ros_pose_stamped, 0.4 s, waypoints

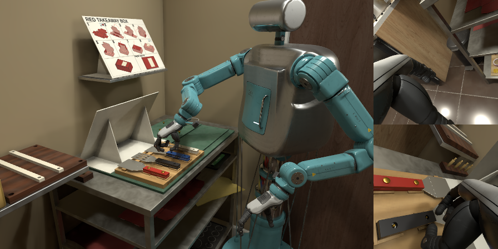R 500 -38 946, 2 0 -100, 100 -8 2, 10, tips 17 29 107, 18 65 107, 6 43 74. L 270 330 804, 0 0 -100, -100 0 0, 96, tips 15 12 123, 21 -106 124, 4 -106 125. Base. Camera 699 999 1432, -25 -91 -32, -96 26 0
right_pose: {position: {x: 0.4999, y: -0.0381, z: 0.9465}, orientation: {x: 0.735, y: 0.678, z: 0.008, w: 0.006}}
right_gripper: {position: 0.0101}
right_thumb: {thumb_x: 0.0175, thumb_y: 0.0293, thumb_z: 0.1067}
right_index: {index_x: 0.0175, index_y: 0.0652, index_z: 0.1075}
right_middle: {middle_x: 0.0064, middle_y: 0.0435, middle_z: 0.0737}
left_pose: {position: {x: 0.2697, y: 0.3302, z: 0.8044}, orientation: {x: 0.707, y: -0.707, z: 0.000, w: 0.000}}
left_gripper: {position: 0.0960}
left_thumb: {thumb_x: 0.0152, thumb_y: 0.0120, thumb_z: 0.1231}
left_index: {index_x: 0.0212, index_y: -0.1056, index_z: 0.1242}
left_middle: {middle_x: 0.0041, middle_y: -0.1062, middle_z: 0.1253}
base: {forward: 0.0000, left: 0.0000, turn_left: 0.000}

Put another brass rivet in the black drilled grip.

right_pose: {position: {x: 0.4561, y: -0.1567, z: 0.9457}, orientation: {x: 0.735, y: 0.678, z: 0.010, w: 0.009}}
right_gripper: {position: 0.0122}
right_thumb: {thumb_x: 0.0175, thumb_y: 0.0277, thumb_z: 0.1063}
right_index: {index_x: 0.0179, index_y: 0.0659, index_z: 0.1080}
right_middle: {middle_x: 0.0066, middle_y: 0.0439, middle_z: 0.0747}
left_pose: {position: {x: 0.2697, y: 0.3301, z: 0.8044}, orientation: {x: 0.707, y: -0.707, z: 0.000, w: 0.000}}
base: {forward: 0.0000, left: 0.0001, turn_left: 0.000}
